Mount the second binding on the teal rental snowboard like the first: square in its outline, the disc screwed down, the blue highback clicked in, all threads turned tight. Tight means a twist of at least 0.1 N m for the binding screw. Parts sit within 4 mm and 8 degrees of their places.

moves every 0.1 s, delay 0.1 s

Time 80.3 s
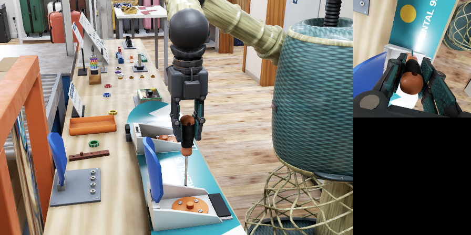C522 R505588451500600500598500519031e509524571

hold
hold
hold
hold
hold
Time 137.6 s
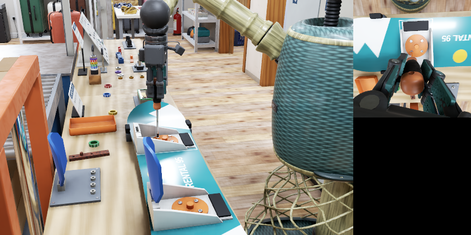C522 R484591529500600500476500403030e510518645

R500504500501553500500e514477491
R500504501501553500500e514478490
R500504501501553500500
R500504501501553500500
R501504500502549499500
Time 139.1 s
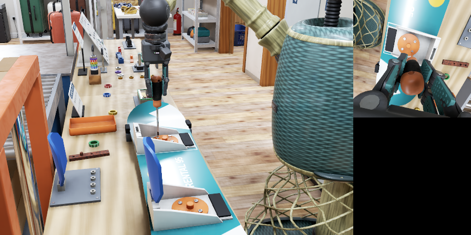C522 R484589529500600500406500465030e520503639

R499501501500449500500
R500500499500448499500
R501500499500448499500
R500500500499448500500
R500500500499449500500e485526508
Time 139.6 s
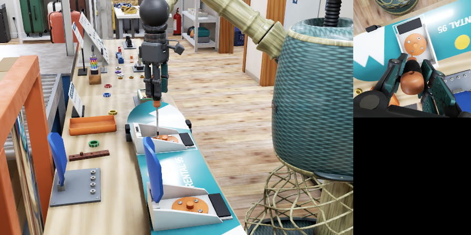C522 R484589529500600500477500403030e511516645

R500500500500449500500
R500500500500449499500
R500500500500448499500
R500500500500448500500e489524503
R500500500499449500500
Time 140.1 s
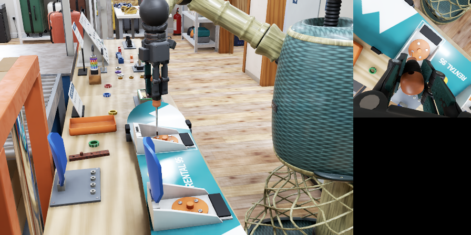C522 R484589529500600500561500420030e506527647

R500500500499449500500
R501499500500448500500
R501500499500448500500e490521499
R500500499500448499500
R500501500500449499500
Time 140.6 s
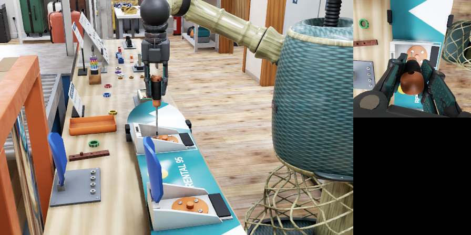C522 R484589529500600500599500516030e500541648

R501500500500449500500
R500499500500448500500e493519498
R500500500500448500500
R500501500500448500500
R500499500500448500500e494518498
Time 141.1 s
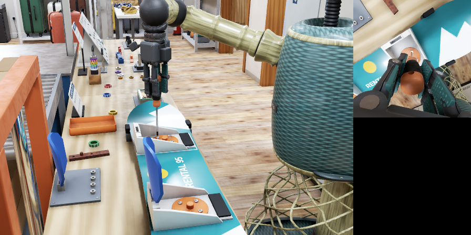C522 R484589530500600500542500591030e496550647

R500499499500452500500
R500501500500471500500
R500500500500490500500
hold
hold
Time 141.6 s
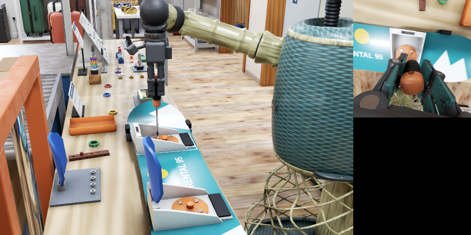C522 R484589530500600500497500600030e495555647

R501502500e502495501
R502504500e503491502
R501506500e503491502
R500508500500504500500e503491502
R500506500500522500500
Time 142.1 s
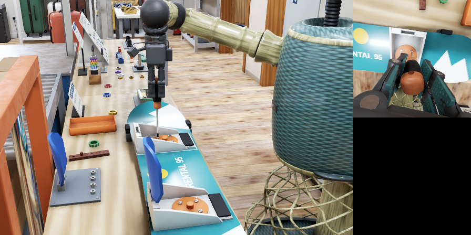C522 R484591530500600500499500600030e496550648

R501505500500542500500
R501505499501551500500
R501505499501552500500
R500505499501552500500e505486499
R500505499500553500500
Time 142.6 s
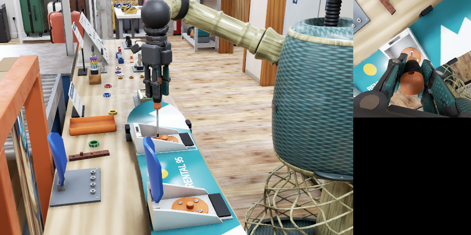C522 R484591530499600500570501571030e499542648

R500505499500554500500
R500505499501553500500
R500505499501552500500
R500505499501553500500e507483496
R500505499501553500500
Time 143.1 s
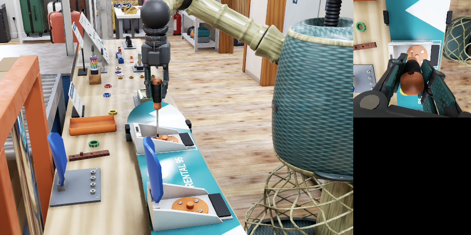C522 R484591529500600499598500480030e504532648

R500505499501553500500
R500505499501553500500
R500505500501553500500
R499505500500553500500e511480494
R499505500501553500500e511480493
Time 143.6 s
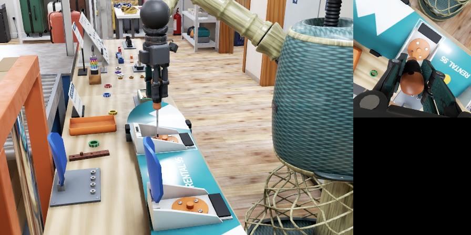C522 R484591529500600499537500407030e509520645

R500505499501553500500e512478491
R500505499501553500500
R500505500501553500500
R500505500501553500500
R500505501501553500500
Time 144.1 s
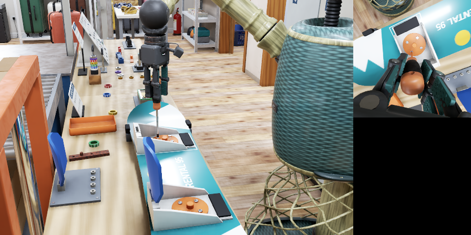C522 R484591529500600499434499424030e519505640

R500505501502553500500
R500505501502553500500e519475481
R500505500502549500500
R501505500501531500500
R501505500501511500500
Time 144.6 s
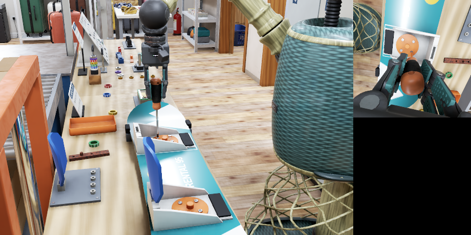C522 R484591529500600499400500497030e527494634

hold
hold
R500499501501497499500
R500494501501490499500
R500493500501473500500
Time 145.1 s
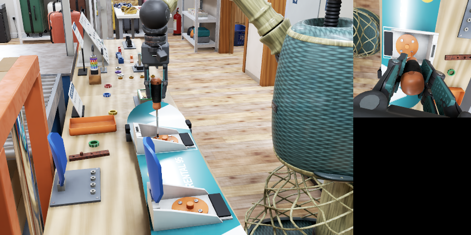C522 R484590529500600500400500494030e528493633

R501497499500456500500
R500500500500450499500
R499500500499449499500
R500500500499449500500
R501500500500449500500e481528513
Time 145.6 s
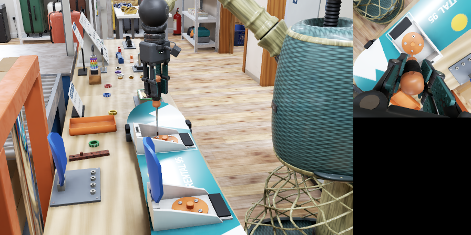C522 R484589529500600500443500418030e519505641

R501500500500448500500
R500500500499448499500
R500500500499449499500
R500500500500448500500
R500500499500448500500
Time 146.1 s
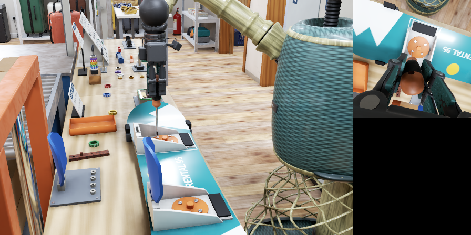C522 R484589530500600500528500404030e511517645

R501500499500449500500
R500500500500449500500e487525504
R500500500500448499500
R500500500500448499500
R500500500499449500500
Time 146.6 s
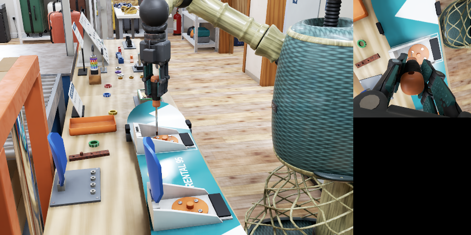C522 R483589530500600500598500479030e504532647

R501500500499448500500
R500500500500448500500e491521500
R500500499500449500500
R501500499500448500500
R501500500500448500500
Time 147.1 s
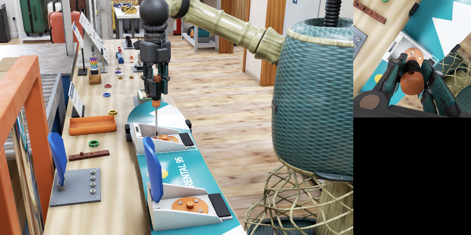C522 R484589530500600500578500562030e500540648

R500500500500449500500e493518498
R500500500500449499500
R500500500500452499500
R500500500500470500500
hold
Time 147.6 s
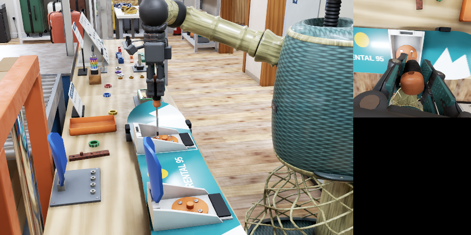C522 R484589530501600500498500600030e497550648

hold
R501499499500500500500
R501500499
R501501499
R501503500e498506499
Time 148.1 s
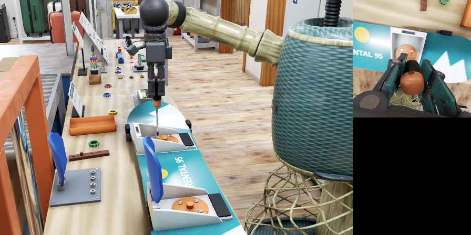C522 R484590530500600500494500600030e496550647

R501507500e498507500
R500509500500503500500
R501506500500521500500
R501505499501541500500
R500505499501550500500e504487500
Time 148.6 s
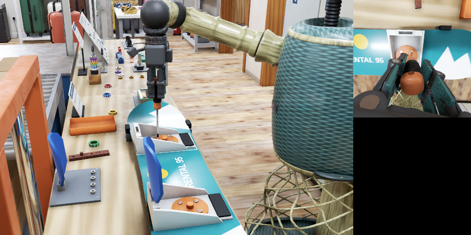C522 R484591530500600500525500597030e497548648

R500505499501551500500e504488500
R500505500500552500500
R501505500500553500500
R500505499501554500500
R500505499501554500500e507481497
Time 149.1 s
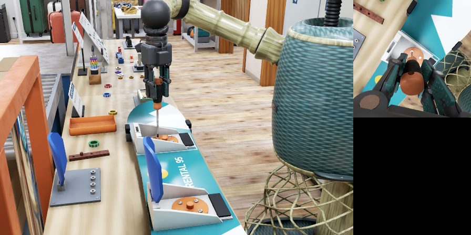C522 R484591529500600499595500533030e501539648

R500505499501554500500e506484497
R500505499501554500500
R500505499501554500500
R500505499501554500500
R499505500501554500500e509480496
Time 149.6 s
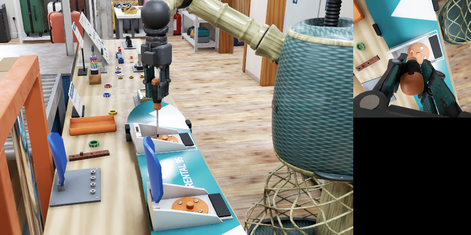C522 R484591529499600500578500438030e505527647

R499504500500555499500e509481496
R499504500500555499500e511479495
R500504500501554500500e512477493
R500504499501554500500e513476492
R500504500501554500500e514476491
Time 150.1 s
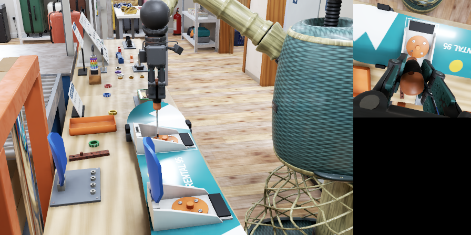C522 R484591529500600499498499400030e510518645

R500504500501554500500
R500505500501554500500
R500505500501554500500
R500505501501554500500
R500505501501555500500
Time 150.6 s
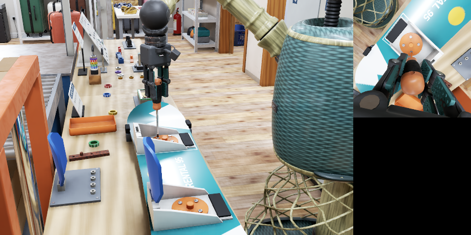C522 R484591529500600499409499458030e522501638

R500505501502553499500e518475481
R500505501502536499500e512485486
Re504495493
R500504501501503499500
hold
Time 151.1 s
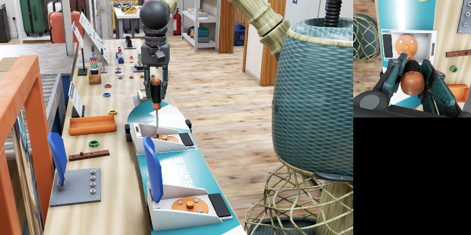C522 R484591529500600499400500508030e527494633

hold
R501500500501497500500
R501495500501492500500
R500493500501477499500
R500496500500460499500
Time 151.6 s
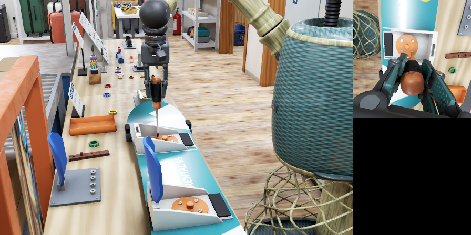C522 R484590529500600500400500498030e527494634

R500500500499451500500
R499500501499448500500
R500499500500448500500e479529514
R500500500500448499500
R500501500500449499500
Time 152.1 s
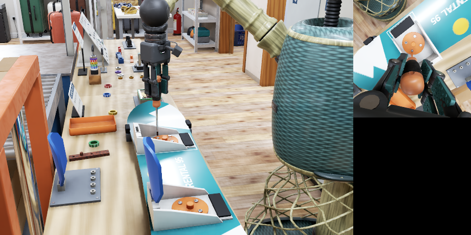C522 R484590529500600500450500413030e515510642

R500500500499448500500
R501499500499449500500
R501500500500449499500
R500500500500448499500
R500500499500448500500e487525505
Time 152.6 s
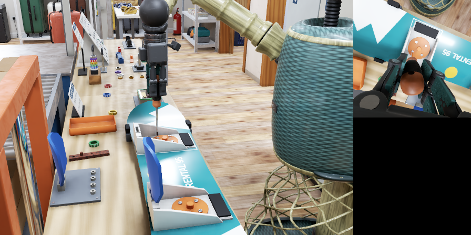C522 R484590529500600500544500410030e508522646

R500500500499448500500
R500500500500448500500
R500500500500449500500
R501500499500448500500
R501500500500448499500e490523501
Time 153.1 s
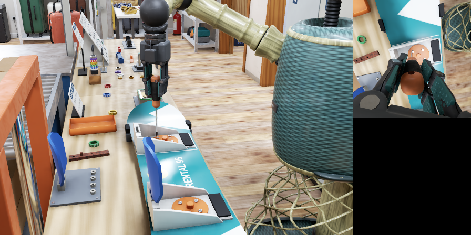C522 R484590529500600500599500487030e503534648

R500500500500448499500
R500500500500449499500
R500500500500448500500
R500500499499449500500e492521499
R500500500500449500500
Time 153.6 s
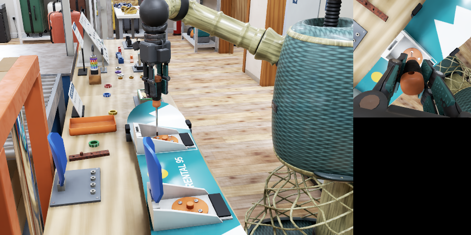C522 R484589530500600500566500575030e498545648

R500500500500448500500
R501499499500449500500
R501500500500466500500
R500500500500487500500
hold
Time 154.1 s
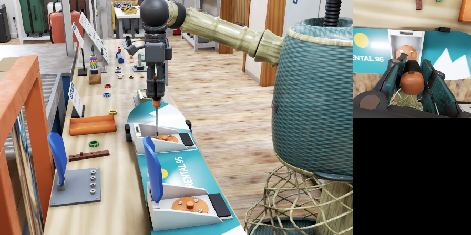C522 R484590530500600500502500600030e496551647

hold
R501502499
R501504499
R501507500
R501508500500503500500e498508501
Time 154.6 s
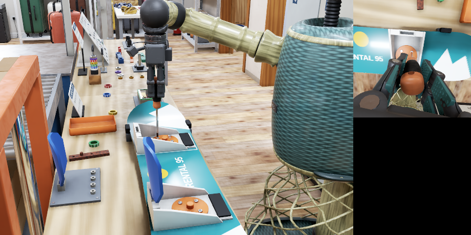C522 R484591530500600500502500600030e496552647

R501505500500520500500
R500505499500539499500
R500505499500548499500
R500505499500550500500e505486501
R500505499500550500500e504489500
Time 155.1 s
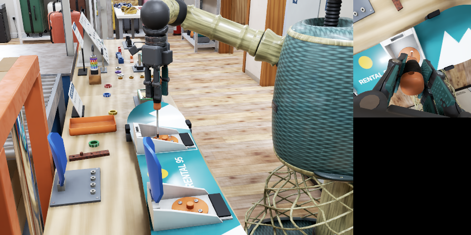C522 R484592529500600500564500577030e498546648

R500505499500550500500
R500505499500550500500
R500505499500550500500
R500505499501550500500e506484498
R500505499501550500500e506485498
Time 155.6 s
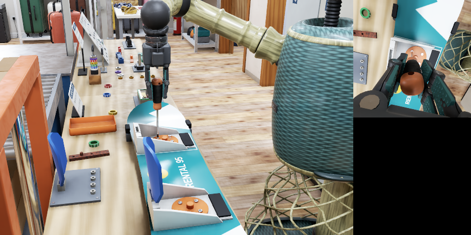C522 R484592529500600499600500496030e501537648

R500505499501551500500e507483498
R500505500500552500500e508481497
R499505500500553499500e508481497
R499505500501553499500e509480496
R499504499501553499500e509480495
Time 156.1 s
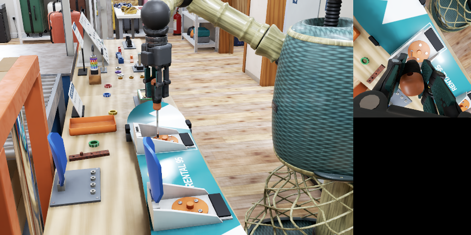C522 R484592529500600500558500418031e506527646

R499504499500550500500e509482496
R499504500500532500500
R500504501500514500500
hold
R500504500
